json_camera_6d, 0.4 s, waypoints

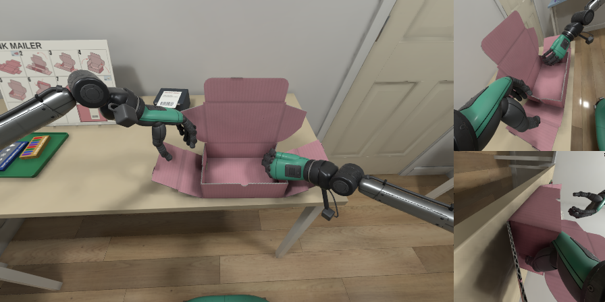R 148 39 612, -7 -23 97, -100 6 -6, 0, tips 10 42 124, 21 58 126, 3 54 125, -12 53 121, -28 52 109. L -118 -5 484, 13 75 65, -75 50 -43, 50, tips 15 -14 124, 21 -79 125, 3 -79 125, -12 -80 121, -28 -82 110. Base. Head -2 41. Camera 1289, 1 -67 -74
{"right": {"position": [0.148, 0.039, 0.612], "rotation": [0.039, 0.972, 0.230, -0.996, 0.055, -0.063], "gripper": 0.000, "thumb": [0.010, 0.042, 0.124], "index": [0.021, 0.058, 0.126], "middle": [0.003, 0.054, 0.125], "ring": [-0.012, 0.053, 0.121], "little": [-0.028, 0.052, 0.109]}, "left": {"position": [-0.118, -0.005, 0.484], "rotation": [0.649, 0.427, -0.630, -0.749, 0.503, -0.430], "gripper": 0.050, "thumb": [0.015, -0.014, 0.124], "index": [0.021, -0.079, 0.125], "middle": [0.003, -0.079, 0.125], "ring": [-0.012, -0.080, 0.121], "little": [-0.028, -0.082, 0.110]}, "base": [0.000, 0.000, 0.000], "head": [-0.032, 0.709]}

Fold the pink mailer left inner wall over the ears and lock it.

{"right": {"position": [0.148, 0.046, 0.621], "rotation": [0.047, 0.969, 0.242, -0.995, 0.065, -0.069], "gripper": 0.000, "thumb": [0.016, 0.057, 0.119], "index": [0.020, 0.046, 0.122], "middle": [0.004, 0.049, 0.123], "ring": [-0.012, 0.053, 0.120], "little": [-0.028, 0.051, 0.109]}, "left": {"position": [-0.155, -0.014, 0.471], "rotation": [0.817, 0.184, -0.547, -0.523, 0.637, -0.567], "gripper": 0.050, "thumb": [0.015, -0.014, 0.124], "index": [0.021, -0.078, 0.125], "middle": [0.003, -0.079, 0.125], "ring": [-0.012, -0.080, 0.121], "little": [-0.027, -0.082, 0.110]}, "base": [0.000, 0.000, 0.000], "head": [-0.034, 0.709]}
